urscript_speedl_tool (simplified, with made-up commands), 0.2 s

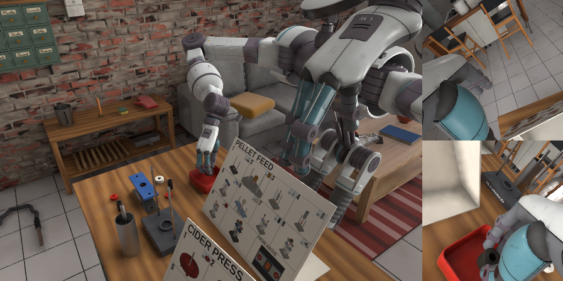R -31 719 1011, 0 100 -1, -48 -1 -88, 23, tips 22 34 153, 34 78 155, 9 77 154. L 150 217 369, 0 100 0, 76 0 65, 119, tips 21 14 152, 30 -130 154, 6 -130 154. Base. Camera 793, -2 51 86, 100 3 0

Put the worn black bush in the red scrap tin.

right: speedl(in_tool([-0.002, -0.002, 0.071, 0.00, 0.00, 0.00]), a=5)
right: rq_move(237)
right: set_thumb([0.000, 0.000, 0.000])
right: set_index([0.000, 0.000, 0.000])
right: set_middle([0.000, 0.000, 0.000])
left: speedl(in_tool([0.000, 0.000, 0.000, 0.00, 0.00, 0.00]), a=5)
left: rq_move(0)
left: set_thumb([0.000, 0.000, 0.000])
left: set_index([0.000, 0.000, 0.000])
left: set_middle([0.000, 0.000, 0.000])
set_base([0.000, 0.000, 0.00])
